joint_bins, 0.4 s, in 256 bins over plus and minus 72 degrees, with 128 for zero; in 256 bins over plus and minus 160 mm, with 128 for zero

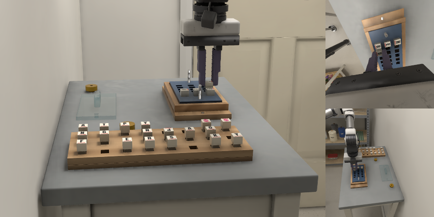R joints -15 106 96 126 81 76 2, 504 -288 918, 0 0 -100, 93 -37 0, 15. Torso joints 651. Base. Camera 1052 552 1168, -44 -84 -30, -88 47 0

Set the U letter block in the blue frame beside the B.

129 127 130 128 130 127 127 0 128 128 128 128
